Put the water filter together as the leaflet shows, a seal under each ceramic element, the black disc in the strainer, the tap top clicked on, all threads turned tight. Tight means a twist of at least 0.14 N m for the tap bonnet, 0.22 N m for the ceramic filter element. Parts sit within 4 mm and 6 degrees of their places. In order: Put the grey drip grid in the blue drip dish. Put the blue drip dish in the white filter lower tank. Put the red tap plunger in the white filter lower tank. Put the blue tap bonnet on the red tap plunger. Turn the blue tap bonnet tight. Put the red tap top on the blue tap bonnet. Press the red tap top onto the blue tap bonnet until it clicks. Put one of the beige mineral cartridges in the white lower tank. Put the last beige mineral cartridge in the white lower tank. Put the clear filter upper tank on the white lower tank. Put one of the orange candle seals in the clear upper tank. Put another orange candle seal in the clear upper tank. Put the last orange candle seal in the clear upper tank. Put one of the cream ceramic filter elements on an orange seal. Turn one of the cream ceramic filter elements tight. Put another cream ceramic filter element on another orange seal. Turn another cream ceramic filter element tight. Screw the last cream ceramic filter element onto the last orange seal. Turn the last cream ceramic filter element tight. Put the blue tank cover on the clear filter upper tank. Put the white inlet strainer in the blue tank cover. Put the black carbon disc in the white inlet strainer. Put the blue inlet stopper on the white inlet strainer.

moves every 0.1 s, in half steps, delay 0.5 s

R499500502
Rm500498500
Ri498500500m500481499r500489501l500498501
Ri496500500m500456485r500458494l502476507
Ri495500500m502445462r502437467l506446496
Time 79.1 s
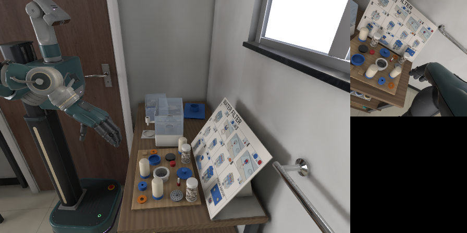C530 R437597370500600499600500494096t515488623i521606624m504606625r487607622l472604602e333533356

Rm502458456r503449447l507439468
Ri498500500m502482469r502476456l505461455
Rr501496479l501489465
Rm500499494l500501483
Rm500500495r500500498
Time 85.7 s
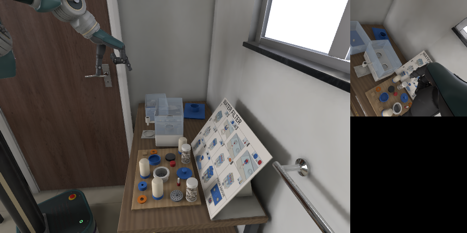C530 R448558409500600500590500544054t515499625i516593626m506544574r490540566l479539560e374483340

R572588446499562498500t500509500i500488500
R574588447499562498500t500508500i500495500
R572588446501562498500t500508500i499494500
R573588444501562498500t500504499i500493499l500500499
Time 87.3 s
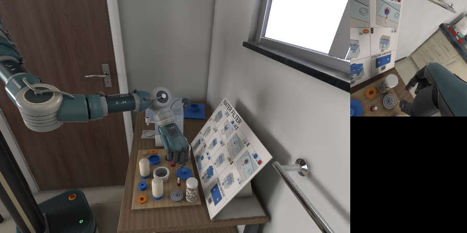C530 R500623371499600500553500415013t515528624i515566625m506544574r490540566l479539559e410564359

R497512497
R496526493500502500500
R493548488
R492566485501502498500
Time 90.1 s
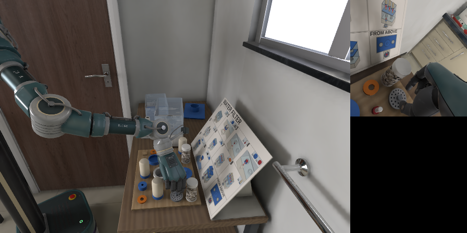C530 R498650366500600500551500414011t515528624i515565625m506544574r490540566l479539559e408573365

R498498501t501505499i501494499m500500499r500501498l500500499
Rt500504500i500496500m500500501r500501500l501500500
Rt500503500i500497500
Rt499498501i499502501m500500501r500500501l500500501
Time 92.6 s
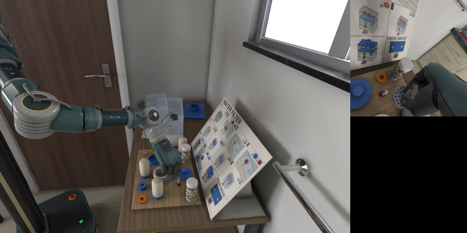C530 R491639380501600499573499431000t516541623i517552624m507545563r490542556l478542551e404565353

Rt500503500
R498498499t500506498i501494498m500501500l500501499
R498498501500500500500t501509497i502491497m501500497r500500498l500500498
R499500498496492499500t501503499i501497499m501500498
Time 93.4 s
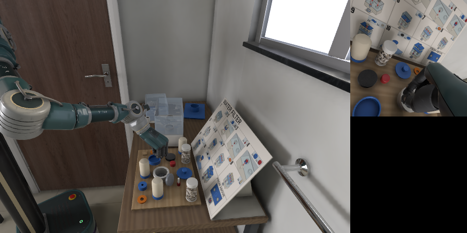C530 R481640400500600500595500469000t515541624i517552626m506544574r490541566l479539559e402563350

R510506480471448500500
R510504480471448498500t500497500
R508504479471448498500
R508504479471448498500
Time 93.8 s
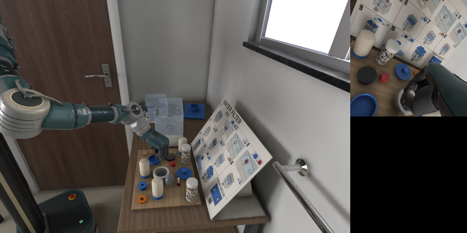C530 R482641397502599487600497492025t515520625i515575626m506543574r490540566l479539559e403561349

R508508479471448500500
R509508478471448500500
R507506477471448498500
R507504477471448498500
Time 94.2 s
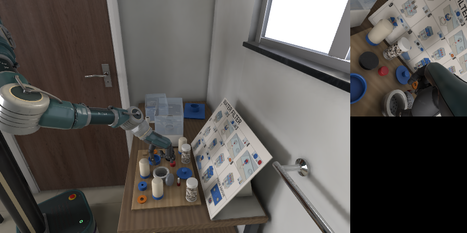C530 R485642393510595470597498526037t515511625i515583626m506543574r490540566l479539560e404557348

R506506479473450498500
R505504483477460500500
R501504488484470499500
R500500492492484500500
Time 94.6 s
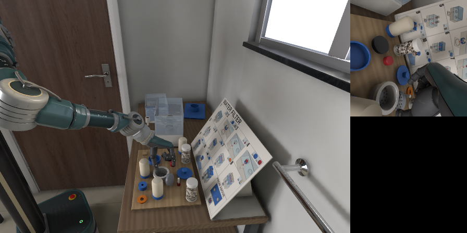C530 R488643387526586456577509563037t515511625i515583626m506543574r490540566l479539560e404554347

hold
hold
R496500501500500500500
hold
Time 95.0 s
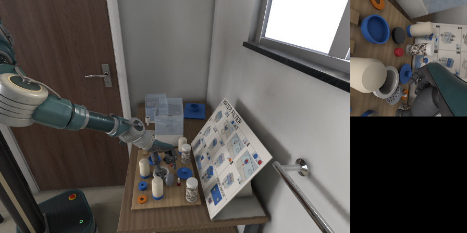C530 R491644383541578452555521581037t515511625i515583626m506543574r490540566l479539560e405552347

hold
R496504501
R496514501
R498522499
R498524499500502500500
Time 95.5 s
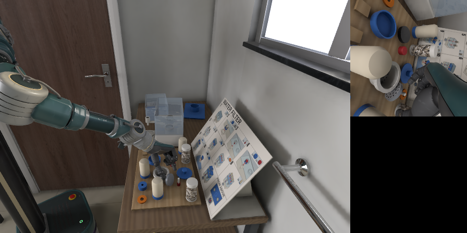C530 R491644382542577452553522582037t515511625i515583626m506543574r490540566l479539560e405551347

R496520501
R496518501
R496516501
R498514499
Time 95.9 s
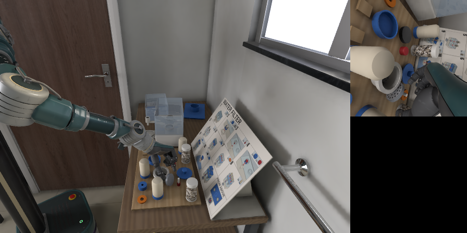C530 R491647382542577452553522582037t515511625i515583626m506543574r490540566l479539560e405553348

R498508499
hold
hold
R496498501t500501500
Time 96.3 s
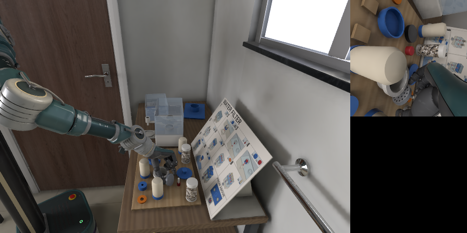C530 R491652382541577452554522581037t515511625i515583626m506543574r490540566l479539560e405557349

Rt500507500i500494500
Rt500512500i500489500
Ri500489500
Rt500503499i500497499r500500499
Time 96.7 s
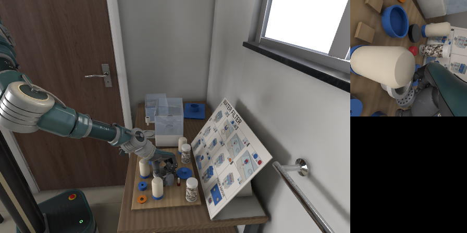C530 R491653382541577452554522581037t515511625i515583626m506543574r490540566l479539560e405558350

Rt500507498i501493498m500500498r500500497l500501498
Rt501512497i502488497m500500497l501500497
Rt501512498m500500497r500500497l501500497
Rt501513498i501487498m500500497r500500497l501500497
Rm500500497r500500497
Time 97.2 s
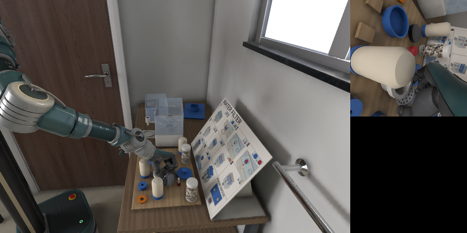C530 R491653382541577452554522581028t515517625i515576626m506543574r490540566l479539560e405558350

Rm500500497r500500497l500500498
Rm500500497r500500497l500500498
hold
Rm500500497r500501497l500501498
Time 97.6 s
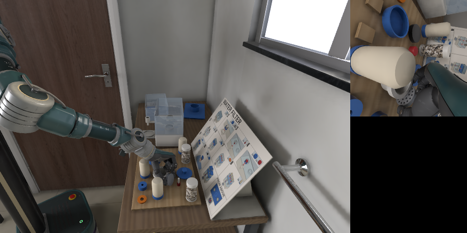C530 R491653382541577452554522581026t515518624i515575625m507544570r490540562l479539556e405558350

hold
Rm500500497
Rm500501498r500501499l500501499
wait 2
R501494496m500501499r499501499l500501499
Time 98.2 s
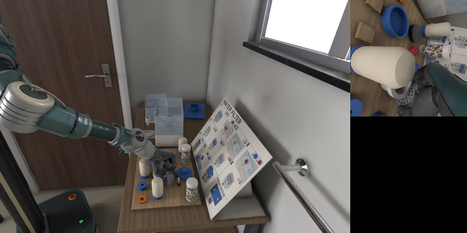C530 R491653382541577452554522581027t515518624i515575625m507544565r490541557l479540552e405558350

R504488493
R504474493
R501462498
R498452499
R495448503502502501500
R496452522514512502500
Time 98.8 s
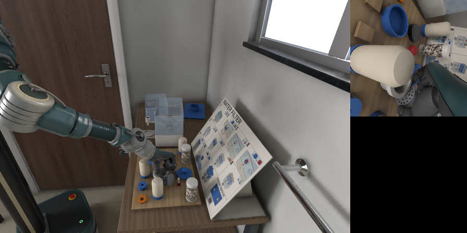C530 R492652381541577452554522581027t515518624i515575625m507545563r490542556l478542551e405557350

R494462542530526505500
R492480556541534503500
R491494560544538505500
R490504562546540505500
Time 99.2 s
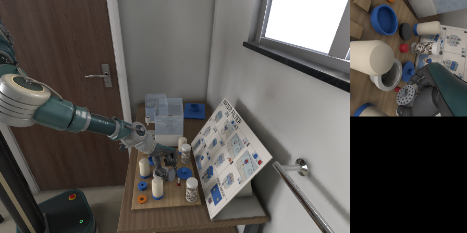C530 R492643381541578452554522581027t515518624i515575625m507545562r490542556l478542551e405550347

R490504562548542506500
R484504562546540505500
R478504562546540505500e488538507
R471508562547540503500e481548507
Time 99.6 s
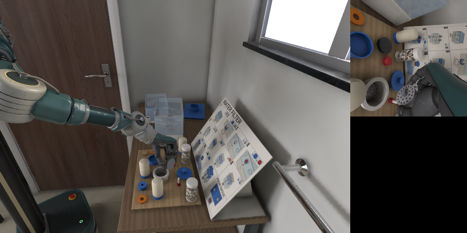C530 R491639392529590466571503570027t515518624i515575625m507545562r490542556l478542551e405551347

R466510565547540503500
R456512564546540505500
R450512565546538505500
R442514562544538505500
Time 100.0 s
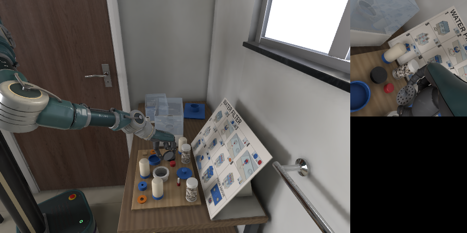C530 R487641408518598496590485540027t515518624i515575625m507545562r490542556l478542551e403559348

R438516561543536504500
R435516560543536504500e422588531
R435516560543536504500
R435516558541536503500
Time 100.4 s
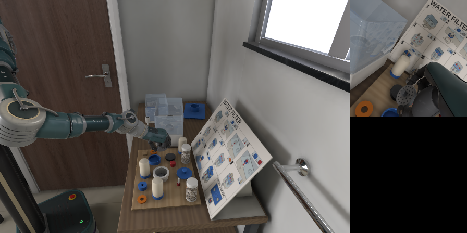C530 R478644423517595525598480507027t515518624i515575625m507545562r490542556l478542551e395573350

R435518558538534505500
R441520554536530504500
R452522544530526503500e424546561
R471524527518516501500e452526542
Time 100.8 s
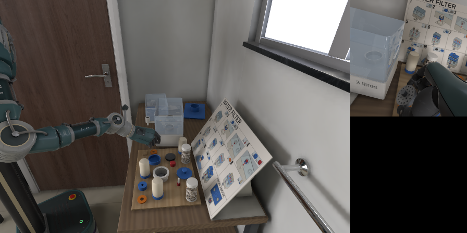C530 R466647435523586545597486479027t515518624i515575625m507545562r490542556l478542551e378592356

R486524513508506500500
R495516503
hold
hold
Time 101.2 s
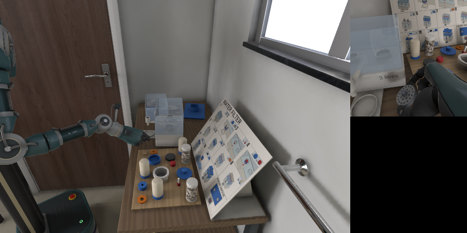C530 R454651447533572561589498454027t515518624i515575625m507545562r490542556l478542551e358606370

hold
R498500501
R499502502
R501504502
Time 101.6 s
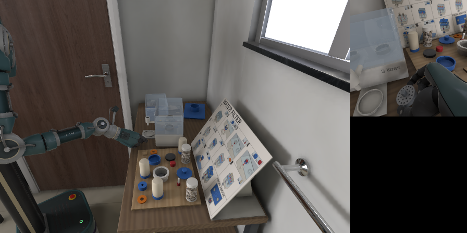C530 R453654448533571562588499453027t515518624i515575625m507545562r490542556l478542551e355608373

R499506502
R498508501
R498510501
R498510499
R498510499
R498510499
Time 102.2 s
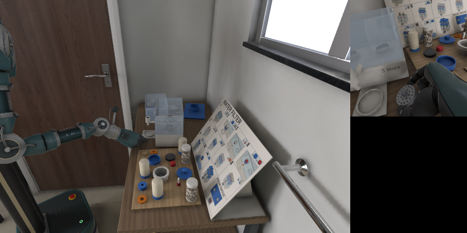C530 R453655448533571562588499453027t515518624i515575625m507545562r490542556l478542551e355608374

R498510501
R498508501
hold
hold
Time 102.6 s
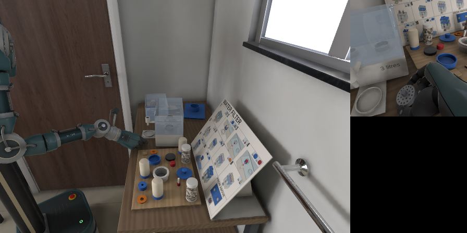C530 R453657448533571562588499453027t515518624i515575625m507545562r490542556l478542551e354608375

hold
hold
hold
R499500502
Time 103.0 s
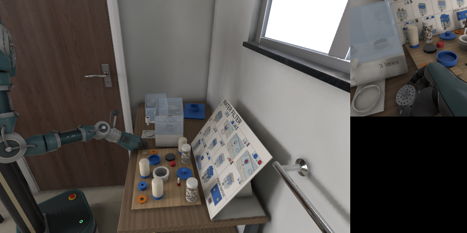C530 R453659448533571562588499453027t515518624i515575625m507545562r490542556l478542551e354609376

R499502502
hold
hold
hold
R498500499500498500500t500507499i501494499
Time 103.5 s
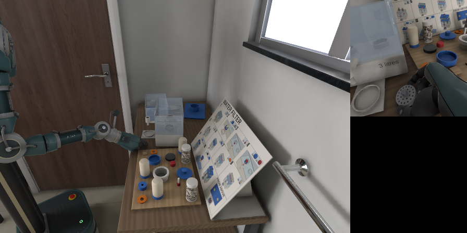C530 R453659448533571562588499453027t515518624i515575625m507545562r490542556l478542551e354609376

Rt499500500i500499500
R500500500500498500500t500499500i500501500
Rt500498500i500501500
R498498501t500498500i500502500
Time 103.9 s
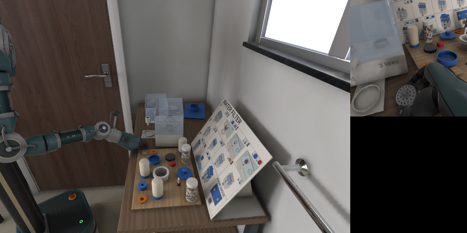C530 R453659448533571562588499453027t515518624i515575625m507545562r490542556l478542551e354609376

R496496501t500497500i500503500
R493488496500502500500t500497500i500504500
R491480489t500497500m500499505r500498503l500499501
R488472484498502499500m500499506r500498506l501498505
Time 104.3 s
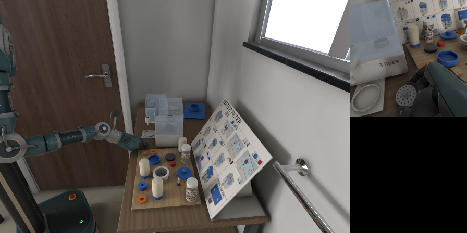C530 R453660448532571562589499455031t515516624i515577625m507545562r490542556l478542551e355608376

R489468482494498500500t500504500i500497500m500499511r500498510l501497509e509484463
R496470493480488505500t500510500i500491500
R503478505466478511500t500513500i500488500
R507484512455472512500t500511500i500489500
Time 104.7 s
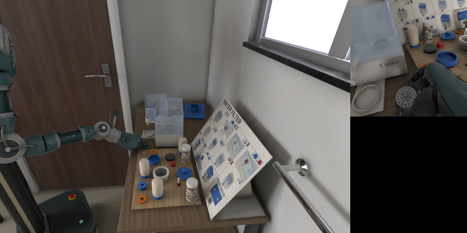C530 R453657447533571562589499454035t515513624i515581625m507545563r490542556l478542551e354608374

R508486517452470513500t501503500i501497500r500500499
R508488517452470513500t500499500i500499500r501500500
R506486516452472513500t500499500
R506488516453472511500t500504499i500495499m500500499r500501500l500500499
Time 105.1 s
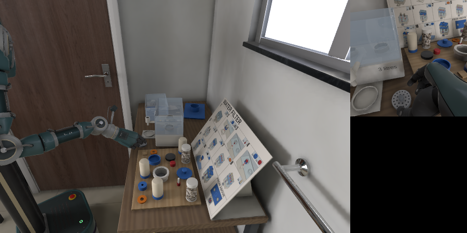C530 R452652445524583551593496463020t515522624i515572625m507544574r490540566l479539560e361604367

R506488516455472512500t500501500i500499500m499500500l501500500
R504492514464478508500t500502500i500498500
R502494509476486505500t500506499i501495499m500500499r500500499l500500499
R499496504486492504500t499500500i500500501m500500501r500499500l499500500
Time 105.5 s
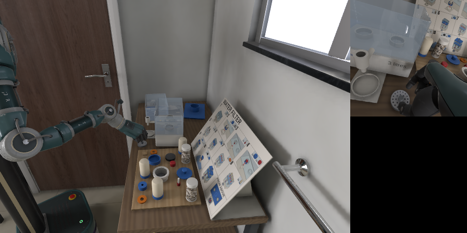C530 R453650447508597522599495485018t515524624i515569625m507544574r491540566l479539560e379599368

Rt500504499i500496499m500500499r500500499l500500499
R498498501t500498501i499502501m500500501r500500501l500500501
hold
hold
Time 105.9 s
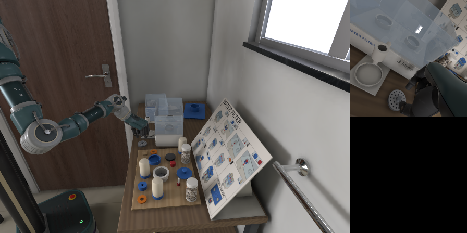C530 R454649449501600499600499500011t515529624i516565625m506544573r490541565l479539559e389597374

hold
R498510499
R498522499t500504500i500496500
R498530499t500505499i500495499r500500499l501500499
R498530501t500503500i500497500r500499500l501500500
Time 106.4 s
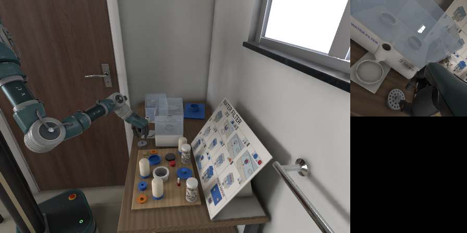C530 R454649449500600498600500501013t515527624i515567626m506544574r490540566l478539560e390596375

R498526501t500503499i500496499r500500499
R496520499t500506498i501493498m500500498r500500498l500501498
R498510499t500499500i500501500m500499500r500501500l500501500
Rt500499501i500500501m500500501r500500501
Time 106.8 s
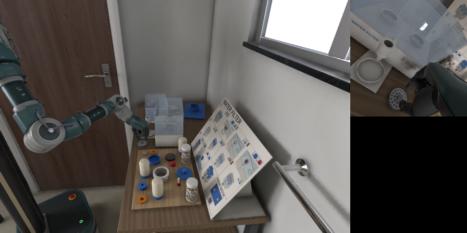C530 R454653448500600498600500501009t515530624i515564626m506544574r490540566l479539560e389597375

Rt500499501i500501501m500500501l500500501
Rt501505499i501495499m500500498r500500499l500500499
Rt501511497i502490497m500500497r500500497l500500497
Rt501511497m500500497
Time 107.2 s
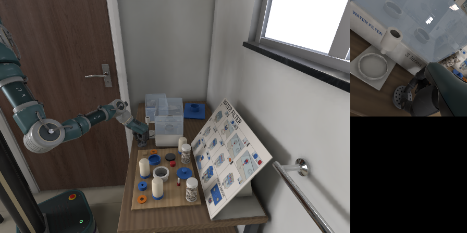C530 R454657448500600498600500501002t515534623i516559624m506544573r490540565l479540558e388598376

Rm500500497r500500497l501500497
Ri501492497m500500497r500500497
Rt500505499i500495499m500500497l501501498
R496498501t500502499i500498499m500500497r500500497l500500498
R496486501t500503499i500497499m500500497r500501498l500500498e506492493
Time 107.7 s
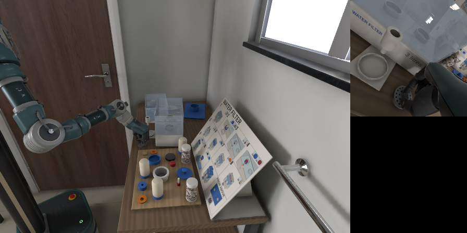C530 R454657448500600498600500501001t515535624i517557625m506543572r490540564l479540557e388598376

R499472496i500498499l500501499e510488488
R510462480e511480476
R522464459e513474462
R537470430i500497499e514462446
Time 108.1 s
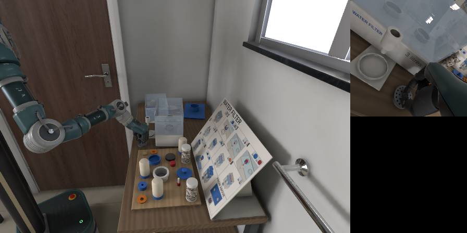C530 R454657449500600498600500501001t515535624i516557625m506544569r490540561l479540555e388598376

R550478408e511452434
R554482399e511444434
R552484401
R545486415
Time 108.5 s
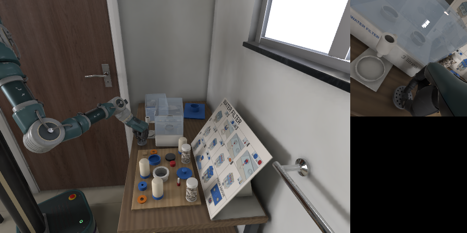C530 R456651444500600498600500500001t515534624i516558625m506544566r490541559l479541553e391595372

R535494435
R519508462i501496499m500500501l500499500
R507518483501500498500i501497499
R497514495
